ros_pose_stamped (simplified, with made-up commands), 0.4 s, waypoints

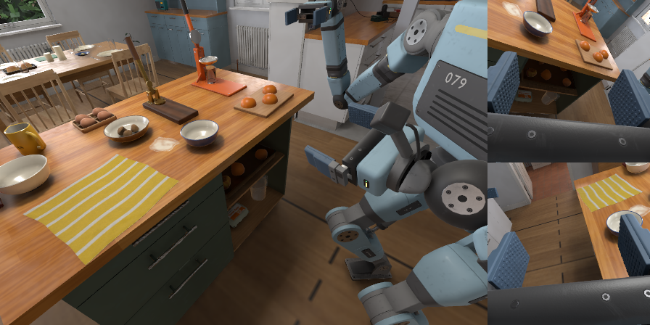R 400 -428 764, 76 64 -8, 64 -77 -7, 94. L 493 110 681, 49 -87 -7, -79 -47 39, 94. Camera 661 405 894, -4 -76 -65, -99 10 -5
right_pose: {position: {x: 0.3999, y: -0.4284, z: 0.7643}, orientation: {x: -0.698, y: -0.227, z: -0.629, w: 0.256}}
right_gripper: {position: 0.0940}
left_pose: {position: {x: 0.4932, y: 0.1100, z: 0.6813}, orientation: {x: 0.692, y: -0.236, z: 0.507, w: 0.456}}
left_gripper: {position: 0.0940}

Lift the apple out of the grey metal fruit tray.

right_pose: {position: {x: 0.4009, y: -0.4245, z: 0.7181}, orientation: {x: -0.702, y: -0.234, z: -0.621, w: 0.257}}
left_pose: {position: {x: 0.4935, y: 0.1100, z: 0.6397}, orientation: {x: 0.692, y: -0.236, z: 0.507, w: 0.457}}
